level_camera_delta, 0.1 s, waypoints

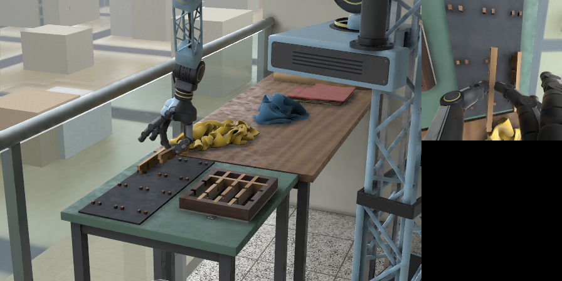R -129 763 2153, -22 98 2, -86 -20 46, 5, tips 0 -16 175, 30 106 171, 0 12 177, -30 97 176. Camera 856, 0 32 95, 100 0 0

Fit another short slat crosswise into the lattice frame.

R518493467501521500495t500526486i500493504m500463477r500499500
